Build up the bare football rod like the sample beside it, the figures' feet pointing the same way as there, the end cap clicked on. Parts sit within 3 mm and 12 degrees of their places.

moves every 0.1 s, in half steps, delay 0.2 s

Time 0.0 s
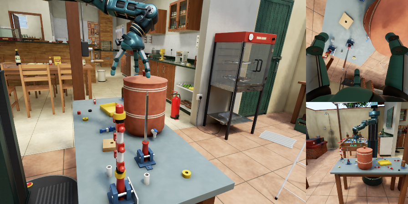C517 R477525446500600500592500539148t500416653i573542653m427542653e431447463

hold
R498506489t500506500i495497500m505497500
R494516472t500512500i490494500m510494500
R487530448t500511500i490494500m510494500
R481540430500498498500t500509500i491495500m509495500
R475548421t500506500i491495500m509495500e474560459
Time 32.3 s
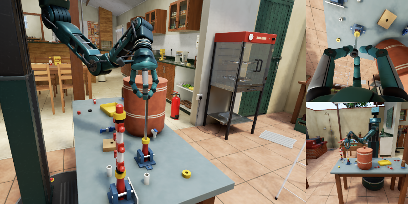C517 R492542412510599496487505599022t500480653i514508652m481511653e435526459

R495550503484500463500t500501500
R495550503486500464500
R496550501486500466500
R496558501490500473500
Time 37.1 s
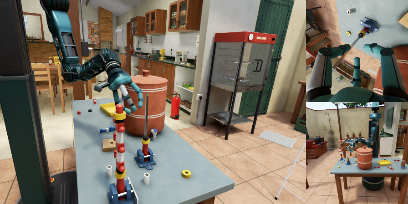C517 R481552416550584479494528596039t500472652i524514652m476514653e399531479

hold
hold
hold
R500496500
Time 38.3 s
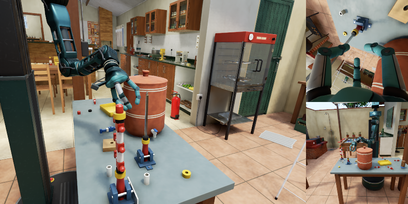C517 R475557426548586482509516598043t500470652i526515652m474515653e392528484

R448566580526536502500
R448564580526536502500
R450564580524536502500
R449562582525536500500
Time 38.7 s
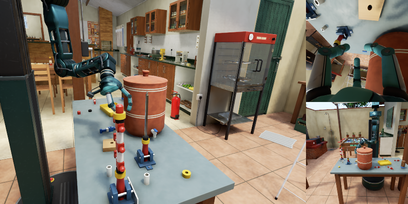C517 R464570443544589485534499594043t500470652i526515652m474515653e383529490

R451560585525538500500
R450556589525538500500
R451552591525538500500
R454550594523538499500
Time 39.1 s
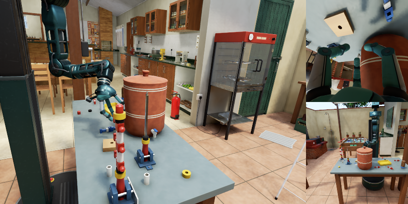C517 R453583461540591489558484580043t500470652i526515652m474515653e375529493

R456544596523540499500
R457538599523540497500
R461532602522538495500
R464526604522536495500
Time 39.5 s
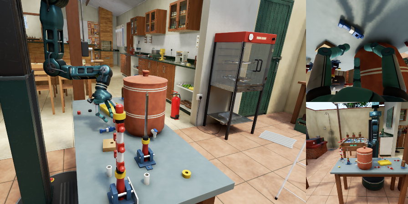C517 R443592480539592491577473557043t500470652i526515652m474515653e369529491

R466518607520534495500
R467510609520532495500
R465506609519528496500
R463504610518524500500
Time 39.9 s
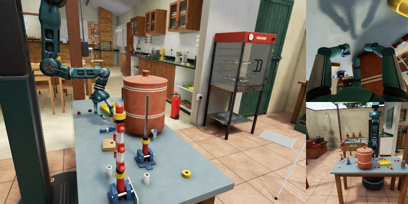C517 R436596502541591492587464533043t500470652i526515652m474515653e367529487

R460504612516518504500
R456502611515512508500
R455500608514508512500
R453498608513504514500
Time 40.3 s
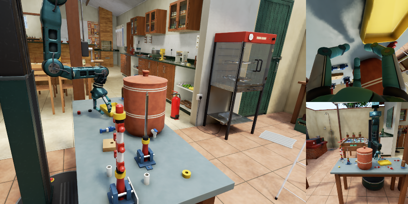C517 R427597523538592495591463517043t500470652i526515652m474515653e372529486

R451498609513500515500
R449498609510496517500
R449496607510492519500
R447494607511490521500
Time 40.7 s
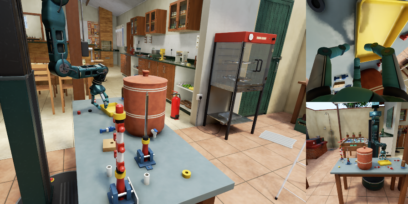C517 R414597547527596501595473514043t500470652i526515652m474515653e379529493

R445494606511490523500
R443494606511488523500
R444494604511488521500
R444496602511488521500
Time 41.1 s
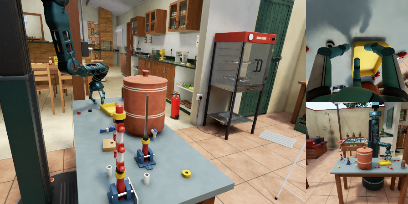C517 R404597566514599507597485519043t500470652i526515652m474515653e385528506

R448496594509488521500
R452496585510488519500
R466496564507492512500
R477496542506494508500
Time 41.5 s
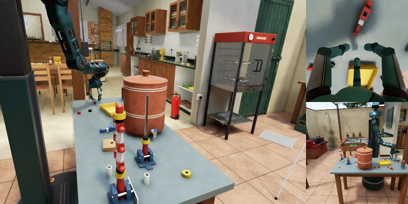C517 R392596585499599514596497527043t500470652i526515652m474515653e389524521

R489498518503498505500
hold
R500500500
hold
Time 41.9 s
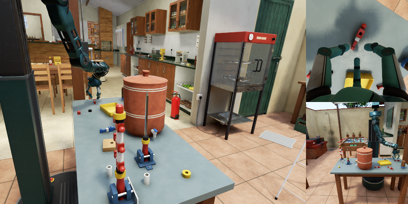C517 R389596591495599516596500529043t500470652i526515652m474515653e390522526

hold
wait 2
R498516501
R497534503501500502500
R497544505
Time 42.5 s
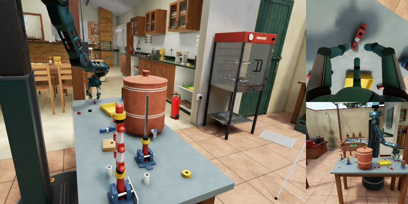C517 R389596591495599516596500529043t500470652i526515652m474515653e390522526

R499544506t500503500i498499500m503498500
R499534506t500508500i493496500m508495500
R499524504t500512500i490494500m511494500
Rt500511500i490494500m510494499
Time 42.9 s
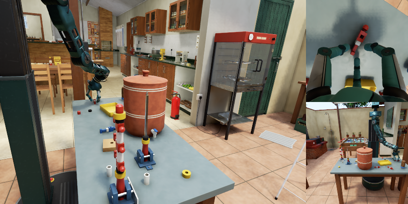C517 R389605592494598517596501529040t500472652i525514652m476514653e391519531

R499504498t500505500i496498500m505497499
Rt500503500i496498500m503498500
Rt500503498i497498498m504498498
Rt500507497i492495496m509495496
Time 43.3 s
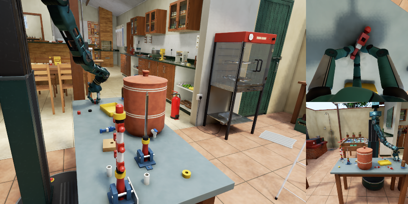C517 R388607592494598517596501529019t500482653i516509653m485509653e391518532

Rt500509495i489494493m512493493
Ri490494495m510494495
Rt500511495i492495496
R500496500t500510496i493496497m508495495
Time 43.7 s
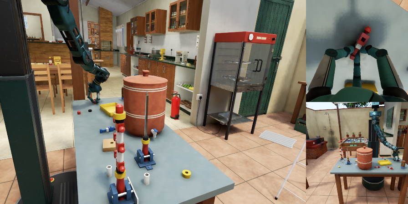C517 R388607592494598517596501529012t500483652i512507650m490506651e391518532

R502484499i496498498
R505464497499502498500
R516440494499510498500
R531424493498520500500
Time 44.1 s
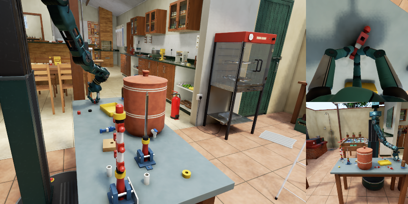C517 R389605592494598517596501529008t500482652i508504648m490505650e391520530

R554424497496536499500
R574432502494550499500
R584438500496558499500
R588440495498560500500
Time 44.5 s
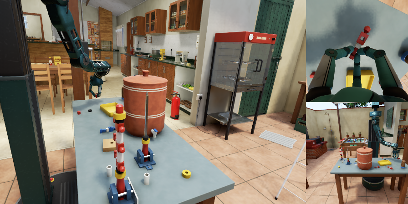C517 R397590591498599516599500511008t500482652i508504648m491505650e392522523

R587440482498558500500
R588438468498556500500t500511495i497498498m507495496
R586440453498552501500
R583444446500550502500
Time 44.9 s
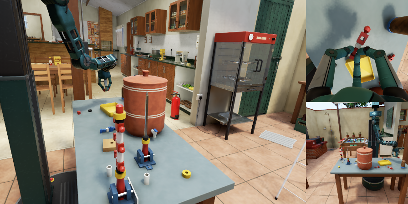C517 R417576588505599513594500465008t500482652i508504648m491505650e396523519

R582446442500548502500
R581448439500546502500i497498498m506495496
R579448437500544502500
R576448432500542502500
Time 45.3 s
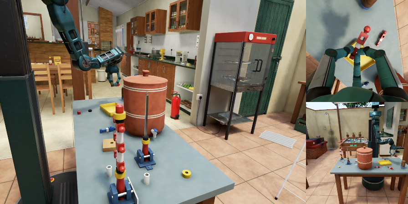C517 R434564576507599511576502435008t500482652i508504648m491505650e399524513

R576450432500542500500i497498498m506495496
R575450430500542500500i497498498m506495497
R575450430500540502500i497498498m506495497
R575450428500540502500m506495497
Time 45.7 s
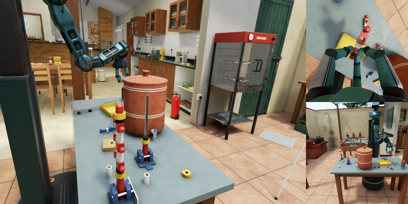C517 R448555564508599509556503418008t500482652i508504648m491505650e404524509

R575452430501540502500i497497498m506495496
R575452428501540502500i497497498m506495496
R575450428500540502500i497497498m506494496
R573450429500540500500i497497498m506495496
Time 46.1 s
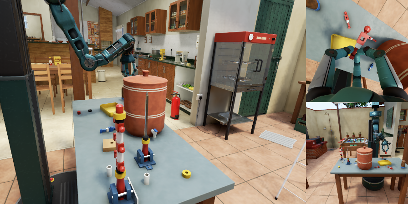C517 R463545549508599508530505405008t500482652i508504648m490506650e413521505

R573452427500540500500i498497498m506495496
R572452425500540500500i498497498m506494496
R569454420500542500500i498497498m506494496
R564456417500542500500t500512495i498497499m506494497
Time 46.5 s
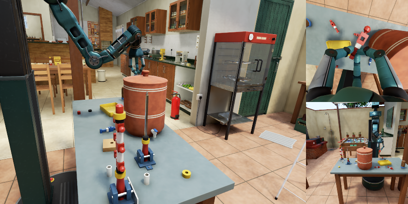C517 R479535534509599506502506400008t500482652i508504648m491505650e423517501

R558458413500540500500i498497499m506494497
R553462408500540500500i498497499m506494496
R546466402500540500500t500511495i498497499m505494496
R540470396500540498500t500510495i499498499m504495496
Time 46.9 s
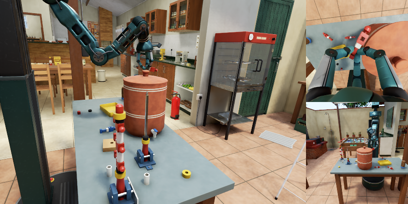C517 R492526516510599504473506404008t500483653i508504649m490506651e431511494

R528476392499538498500i500498499m503495497
R519482389499538498500t500509496i500499500m503495498
R511488389499536498500t500510495i499498499m504495497
R503494387497534497500t500511495i498497498m505494496
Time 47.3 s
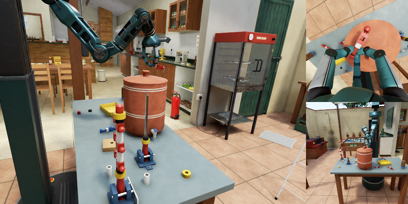C517 R500520492511599500445507417008t500483652i508505649m490506650e435508484

R493500387496530499500i498497498m506494496
R484504387497528497500i498497498m505494496
R478508390497526497500i498497498m505494496
R473510391497524497500i498497498m505494496
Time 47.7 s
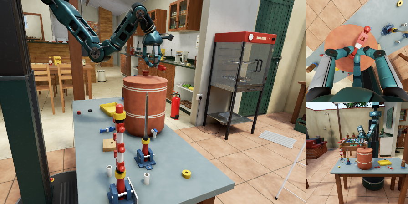C517 R499519471512599497429506430008t500483652i508504649m490506650e433508474

R471512390497524497500i498497499m505494497
R471514392497524497500i498497499m505494497
R471514392497524497500i498497499m505494497
R471512392497522497500i498497498m505493496
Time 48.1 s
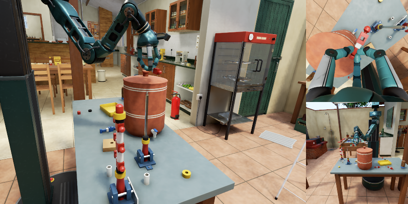C517 R493522445514599492417507445008t500483652i508504649m490506650e427509465

R471512398497522497500i498497498m505493496
R475510409497520497500i498497499m505494497
R482508432499514498500i498497499m505494497
R488504456499510498500i498497498m505494496
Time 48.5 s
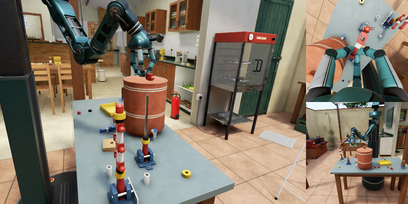C517 R488524426514598489410508457008t500483652i508504649m490506650e422509457

R495502480i498497498m505494496
Ri499498499m504494497
Ri499498499m504494497
Ri498497499m504494497
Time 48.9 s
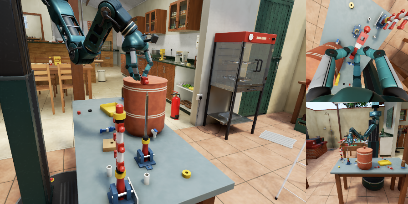C517 R486525418515598488408509463008t500483652i508504649m490506650e421508454

Ri498497499m504494497
Ri498497499m504494497
Ri499497499m504494497
Ri499498499m504494497
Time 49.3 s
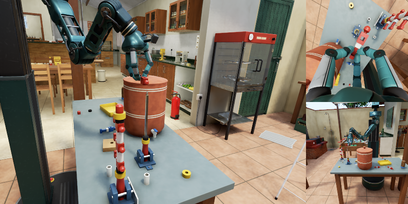C517 R486525418515598487408509463008t500483652i508504649m490506650e421508454

Ri499498499m504494497
Ri499498499m503494497
R502502500i500498499m503494498
R509512504497498495500i500498499m503494498
R516526510494496490500i499498499m503494497
R514536510496496491500i499498499m504494497
R507540506i499498499m504494497
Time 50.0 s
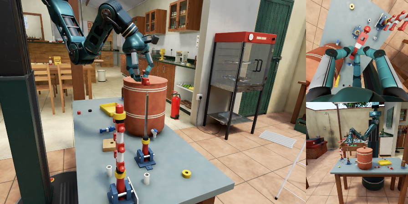C517 R488529419519597485409512461008t500483652i508505649m490506650e420510456

R500534500i499498499m504494497
R498528500i499498499m504494497
R500522500i499498499m504493497
R500522500i499498499m504493497
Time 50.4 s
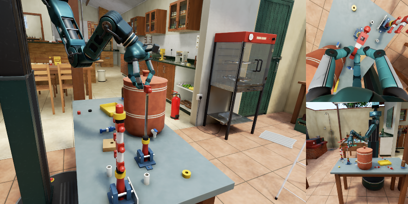C517 R488535419520597486409513460008t500483652i508505649m490506650e417513459

R500530500497500503500i499498499m504493497
R500546500497500505500i499498499m504493497
R501566502496500509500i499498499m504493497
R502580500495500511500i499498499m504493497
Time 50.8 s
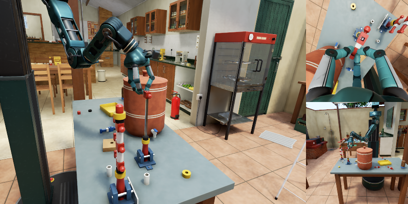C517 R489541419518597484409510460008t500483652i508505649m490506650e416514460

R502590500495500511500i499498499m504493497
R502590500496500507500i499498499m504493497
R501590502497500503500i499498499m504493497
R500588500i500498500m504493497
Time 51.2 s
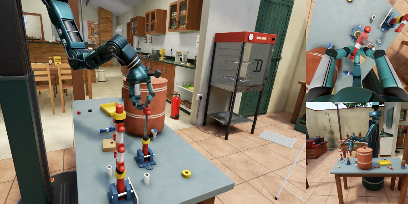C517 R489559420511598482408503460008t500483652i508505649m490506651e415516463

R500576500i500498500m503494497
R500558500i500498500m504494497
R500538500i500498499m503494497
R500522500t500508497i500499500m502495498
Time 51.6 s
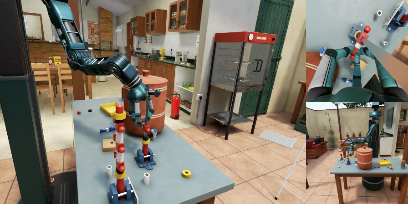C517 R489575420510598481408502460008t500483652i508505649m490506651e414516464

R500510500t500503499m501498499
Rt500499500i501500500m499500500
Rt500499500i502501500
Rt500498499m498501500
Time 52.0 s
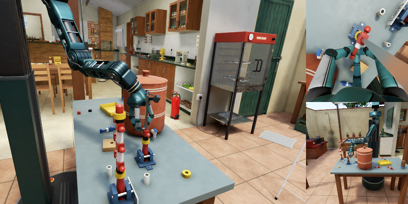C517 R489577420511598481408502460010t500482653i508505649m490506651e414516464

Rt500498500i503502501m497502500
Rt500495500i508504502m492504501
Rt500494500i512507503m491505501
Rt500497500i514508503m493504501
